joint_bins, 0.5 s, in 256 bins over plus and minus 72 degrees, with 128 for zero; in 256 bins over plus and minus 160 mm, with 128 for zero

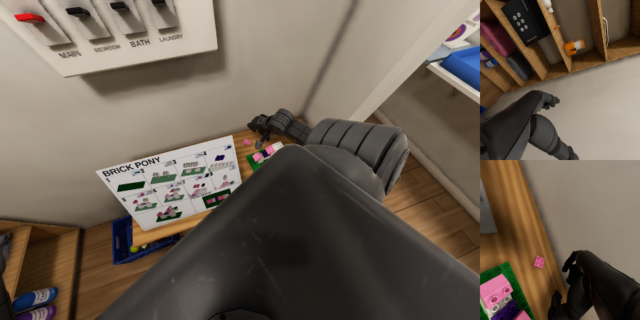R joints -30 37 16 122 22 -61 3, 301 -431 829, -1 -29 -96, 100 6 -3, 28, tips 16 17 107, 16 77 108, 7 44 74, -10 40 66, -21 39 58. L joints 11 37 -9 123 -16 -62 163, 534 356 1128, 97 -21 13, -25 -88 40, 96, tips 15 12 123, 21 -106 124, 4 -106 125, -13 -107 122, -28 -104 102. Torso joints 364. Base. Head -44 62. Camera 38 -45 1437, 34 -33 -88, -69 -72 0

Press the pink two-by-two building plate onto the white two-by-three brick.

145 143 105 102 162 152 98 75 128 128 128 128 128 128 128 128 128 128 128 128 128 128 128 128 128 128 128 128 128 128 255 128 128 128 128 128 128 128 128 128 128 128 128 128 128 128 128 128 128 128 128 128
